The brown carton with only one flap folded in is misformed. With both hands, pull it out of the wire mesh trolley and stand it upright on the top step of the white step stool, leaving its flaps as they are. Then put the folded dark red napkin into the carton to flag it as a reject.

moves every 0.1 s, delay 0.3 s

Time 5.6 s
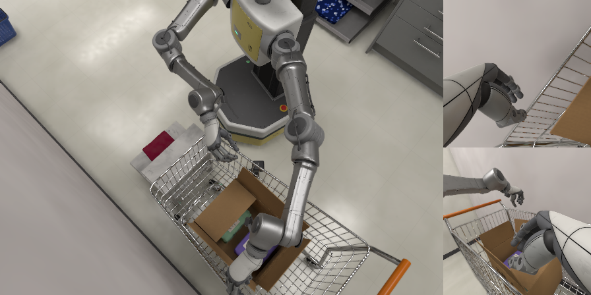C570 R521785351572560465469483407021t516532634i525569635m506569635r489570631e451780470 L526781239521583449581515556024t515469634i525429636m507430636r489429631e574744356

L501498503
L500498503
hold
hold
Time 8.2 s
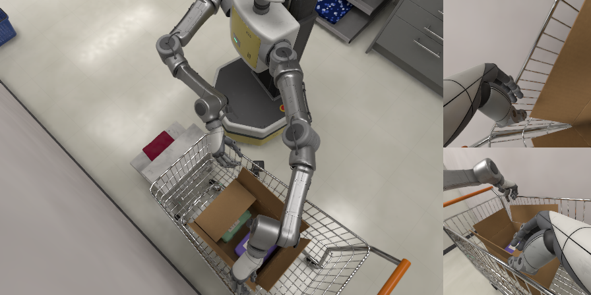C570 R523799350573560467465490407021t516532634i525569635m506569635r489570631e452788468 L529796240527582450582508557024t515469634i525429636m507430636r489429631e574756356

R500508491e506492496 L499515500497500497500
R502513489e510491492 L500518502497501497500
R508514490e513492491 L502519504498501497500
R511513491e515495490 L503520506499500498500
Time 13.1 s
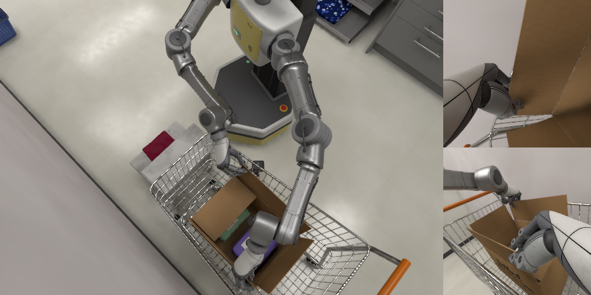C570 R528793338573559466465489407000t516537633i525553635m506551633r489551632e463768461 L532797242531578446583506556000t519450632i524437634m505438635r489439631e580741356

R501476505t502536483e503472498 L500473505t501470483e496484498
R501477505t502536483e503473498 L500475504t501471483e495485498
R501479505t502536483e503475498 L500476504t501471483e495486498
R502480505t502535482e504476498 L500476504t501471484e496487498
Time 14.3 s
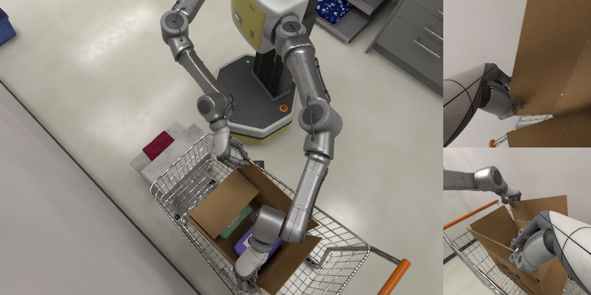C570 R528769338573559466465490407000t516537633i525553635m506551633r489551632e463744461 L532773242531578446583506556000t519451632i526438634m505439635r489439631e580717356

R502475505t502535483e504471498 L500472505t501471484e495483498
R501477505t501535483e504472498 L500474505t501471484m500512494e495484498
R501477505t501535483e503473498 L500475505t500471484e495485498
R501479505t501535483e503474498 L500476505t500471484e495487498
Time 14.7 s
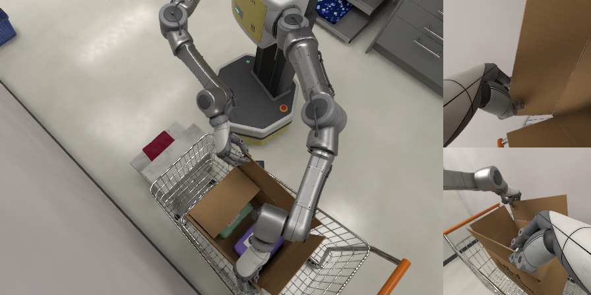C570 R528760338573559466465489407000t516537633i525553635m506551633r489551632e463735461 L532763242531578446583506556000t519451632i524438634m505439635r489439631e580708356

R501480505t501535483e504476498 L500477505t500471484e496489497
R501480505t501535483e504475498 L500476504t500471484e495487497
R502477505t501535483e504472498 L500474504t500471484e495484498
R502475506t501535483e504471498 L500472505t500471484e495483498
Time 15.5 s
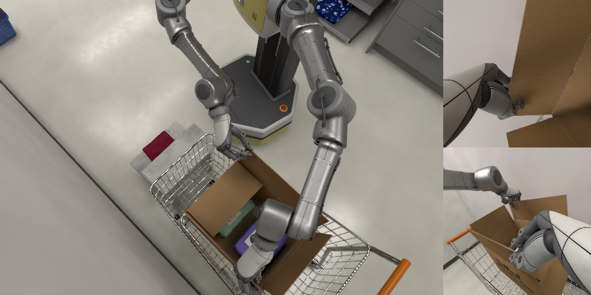C570 R528744338573559466465489407000t516537633i525553635m506551633r489551632e463719461 L532747242531578446583506556000t518451632i523438634m506439635r488439631e581691356

R502477506t501535483e504472498 L500474505t499472484e495485498
R502477506t501535483e504473498 L500474505t499472484e495486498
R502478506t500535483e504473498 L500475505t499472485e495486498
R502477505t500535483e504472497 L500473505t499471485e495485498
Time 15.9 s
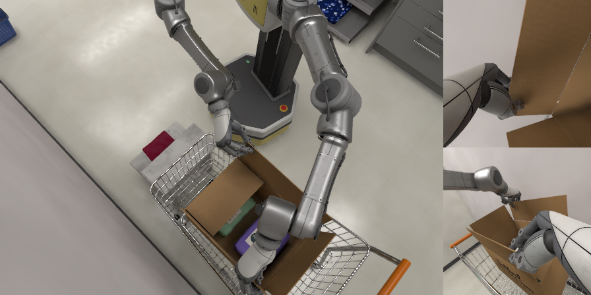C570 R528735337573559466465489407000t516537633i525553635m506551633r489551632e463710461 L532739242531578446583506556000t518451632i523438634m506439635r488439631e581683356

R502478505t500535483e504473498 L500474505t499471485e495485498
R501478506t500535483e504473498 L500476505t499471484e494486498
R501480506t500535483e504474498 L500478505t499471484e494487498
R501483506t500535483i494477488e504477498 L500480505t498471484m500512493e495489497
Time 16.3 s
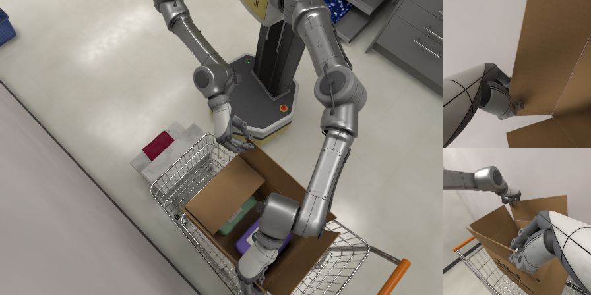C570 R528727337573559466465489407000t516537633i525553635m506551633r489551632e463702461 L532730242531578446583506556000t518451632i523438634m506439635r488439631e581675356

R502487506t500535483e505481498 L500483505t498472484e495492497
R502490506t500535483e505486497 L500488505t498472484
Rt500535483e504489497 L500491505t498472485e495503498
Rt500535483 Lt498472485
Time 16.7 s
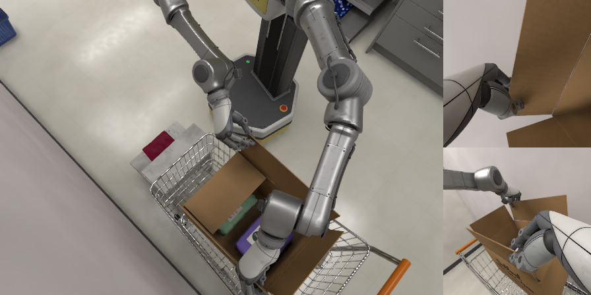C570 R528721337573559465465489407000t516537633i524553635m506551633r489551632e463695461 L532724242531578446583506556000t518451632i523438634m506439634r488439631e581667356

Rt500535483 Lt498472485
Rt500535483 Lt498472485
Rt499535483 L500493506t498472485
R501496507t499535483 L499493507t497472485
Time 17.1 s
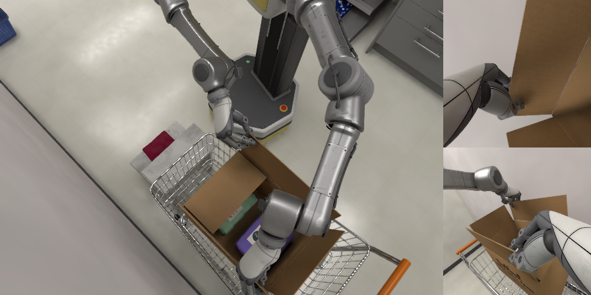C570 R528720337573559466465489407000t516537633i524553635m506551633r489551632e463695461 L532724241531578446583506556000t518451632i523438634m506439634r489439631e581667356

R497494513500498500500t499535483 L495490512t497472485
R492492519t499535483e488481506 L489485518499499500500t497472485e498495501
R486489525t499535483e481471511 L483481524t497472485e498493501
R483488529501498500500t499535483e478474513 L478479527499500500500t497472485e497498499
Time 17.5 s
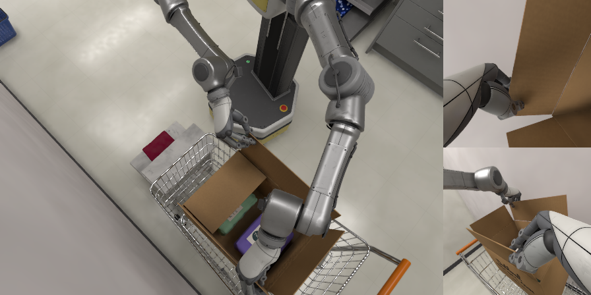C570 R527720338573559466465489407000t516537633i524553635m506551633r489551632e462695462 L531724243531578446583506556000t518451632i523438634m506439634r489439631e581666356

R492488532502501500500t499535483e479494514 L472478530499504501500t497472485e496491501
R506488533502506500500t499535483e486509510 L469477531500509501500t497472485e497490502
R519489531501510501500t499535483e496516504 L468480531500513501500t497472485e499493501
R527492528501512501500t499535483e506515496 L471487531500515500500t497472485
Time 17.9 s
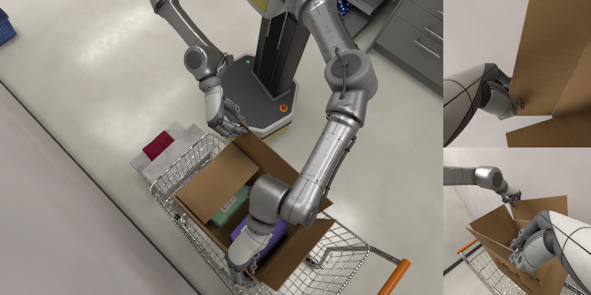C570 R521716349572559463462490408000t516537633i524553635m506551633r489551632e451692469 L520717252529578444585506553000t518451632i523438634m506439634r489439631e583661358

R530493524501513500500t499535483m500490495e513511491 L471490531500516501500t496472485
R527494521501514499500t498535483e515497488 L469492532500516501500t496472485
R520494518501514499500t498535483e514485488 L463492533499516501500t496472485
R513495517501514500500t498535483m501489494e512478490 L457493534499516501500t496472485
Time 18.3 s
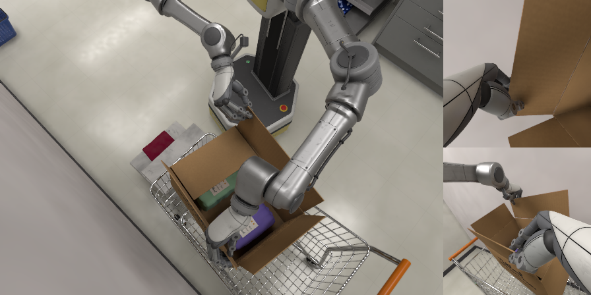C570 R528714358564559451446489417000t516537633i524553635m505551633r489551632e451700470 L509714262519578440593505536000t518451632i523438634m506439634r488439632e585659359

R505496514501513500500t498535483i494477487e511474490 L454493533500515501500t496472485r500507497
R500497511501512500500t498535483m501490494 L454494531500514501500t496471485
R496498508501511500500t498535483m499492495 L454495529500513501500t496471485
R493499506501510501500t498536483m500491495 L453496528500512502500t496472485
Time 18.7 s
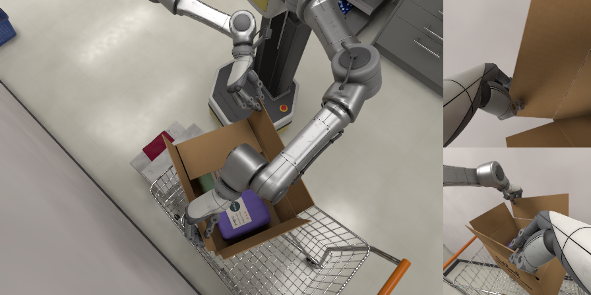C570 R533713362551559437428489431000t516537633i525553635m506551634r489551631e455694466 L492713273505578438599505514000t518452632i523439634m506439634r488438632e582660358

R489499505501509500500t498535483i494478488m501490494e507458498 L453495527500511502500t496472485
R487499504501509500500t498535483m499491495e507448498 L453496527500511501500t496472485e468511496
R484496504501509500500t498535483m498491495e507462499 L453495527500511501500t495472485e466511496
R482497504501508500500t498535484m500490495e503485500 L454495527499510502500t495472485e466509497
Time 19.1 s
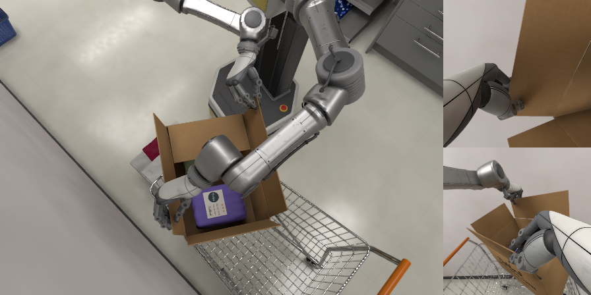C570 R528714364540559430418489444000t516536633i525552635m508552634r489551631e458687464 L472714283494578438600505497000t518452632i523439634m506439634r488439632e573663357

R479500507501507500500t498535484m499491495e496505502 L455498528499509502500t495472485e465513499
R476499509501507500500t498535484e490520504 L454497530500508501500t495472485e464512501
R475498513501506499500t498535483e486530506 L455496533500508501500t495472485e464509503
R474498516500505499500t498535483m497491495 L457495534500507501500t495472485
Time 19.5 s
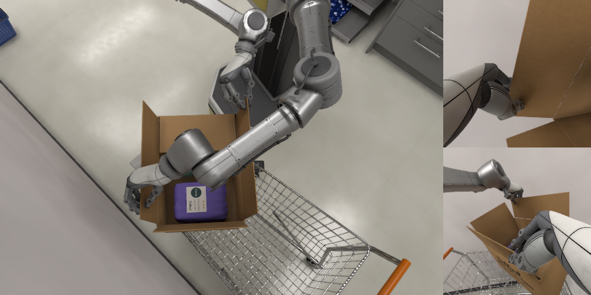C570 R520714364529559425410489457000t516537633i525553635m507552634r489551631e458678465 L452714292485578440598506482000t518452632i523439634m506439634r488439632e560665356

R473498519500504500500t498535483i494479488 L459495535499506502500t495472485
R473498522500504500500t498535484m498490495 L460494537499505502500t495472485
R472498525501503500500t498535484i494478488m500489493 L462495538500504501500t495472485
R471498528501502500500t498535484e473514522 L462494538500503501500t494472485
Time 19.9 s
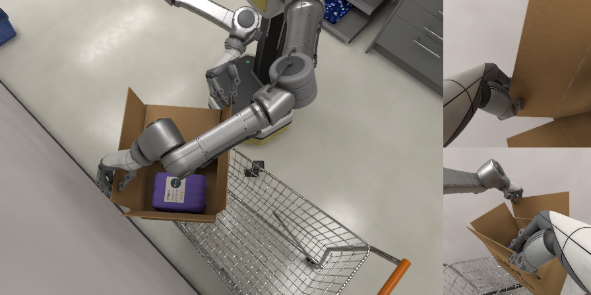C570 R508715369521559422407489466000t516537633i525553635m505552634r489551631e451687469 L433715304479578442596505472000t518452632i523439634m506439634r488439631e547667358

R469497531t497535483 L463495539500502501500t494472485
R469498534500500499500t497535484m499489494e469510530 L463495540t494472485
R468497537500500499500t497535484e471522533 L464494541500501501500t494472485i499516492
R468497539t497535483m498490494e473542538 L466494542t494472485
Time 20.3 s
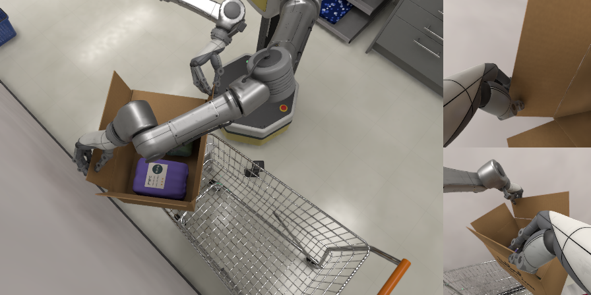C570 R494715379517559421405489471000t516537633i525553635m506552634r489551631e440691478 L416715318476578443594505467000t518452632i523439634m506439634r488439631e534665362

R468498540t497535483m497492495e476551542 L467494542t494472485
R468498541t497535484i494479489m497491495e476536546 L467495543t494472485
R468501541t497535484m498490495e476518548 L467497543t494472485
R469501539500499500500t497535484m499489494e477505548 L467498542499501502500t494472485
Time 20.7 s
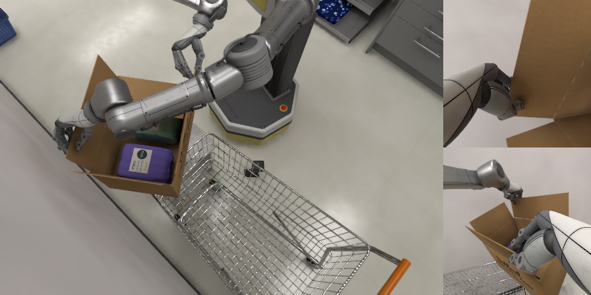C570 R480715393516559421404489473000t516536633i525552635m508552634r489551631e429705492 L401715334475579443594505466000t518452632i526439634m506439634r488439631e521663370

R472504536501500500500t497535484i494479488m498490494e481506546 L467500542499502502500t494472485
R475508532501501500500t497535484m499489493e485508543 L468505540500503501500t494472485
R479514524501503499500t497535483m502487491e492510532 L470512538500505501500t494472485m500512493
R485520514500505499500t497535484m501488492e498515519 L473518535500507501500t494472485
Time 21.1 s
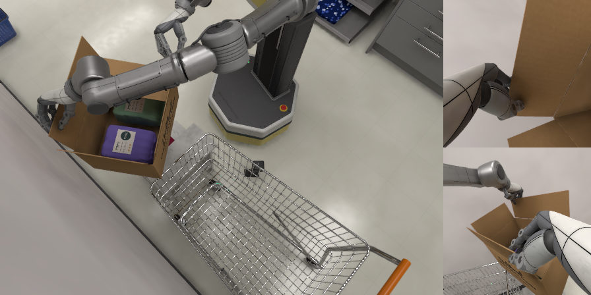C570 R466717408515559421404489474000t516537633i525552635m503551634r489551631e420710511 L386717351474578443593506465000t518452632i526439634m506439634r488439631e507664380

R498528497500508500500t497535484m499489494e509521492 L481526526500510501500t494472485
R510535482501510500500t497535484e522537471 L490532517500512501500t494472485i496516492
R520538472501510500500t497535484m499490494e534548461 L501536509500512502500t494472485
R526539470500510499500t497535484m497491495e545559463 L508535507500511502500t494472485i497517492
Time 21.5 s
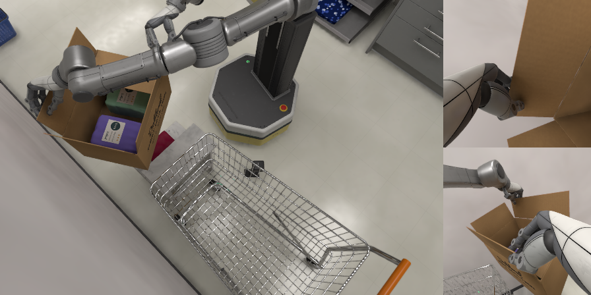C570 R458725414507559419402489484000t516536633i525552635m506552634r489551631e419717517 L373726364469578446590505456000t518452632i526439634m507439634r488439631e496675387

R529537473499509499500t497535484e547554468 L512534510500511502500t494472485
R529538478500509500500t497535484m499489494e544540471 L515535514500511501500t494472485
R529539481500509500500t497535484m501487492e545535475 L517536517500511501500t494472485
R530540482500509500500t497535484m501488492e552540481 L518537519500511501500t495472485
